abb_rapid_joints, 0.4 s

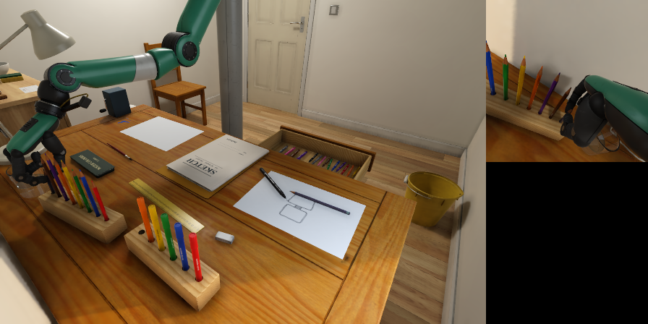R joints 51 32 59 15 -52 -14, 613 -538 188, 12 3 -99, 77 -64 7, 0, tips 25 46 133, 28 68 135, 9 56 78. Camera 1203 -103 580, -84 10 -53, 12 99 0
MoveAbsJ [50.5,32.2,59.4,14.5,-52.4,-14.0], vmax, fine, tool0;
g_MoveTo 0.0;
Set_thumb [24.9,45.7,133.2];
Set_index [28.4,68.0,135.2];
Set_middle [9.2,56.2,78.4];

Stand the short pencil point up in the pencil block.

MoveAbsJ [50.4,32.7,58.4,14.4,-52.0,-14.1], vmax, fine, tool0;
Set_thumb [25.8,52.6,130.3];
Set_index [29.4,60.3,131.0];
Set_middle [9.2,56.2,78.3];
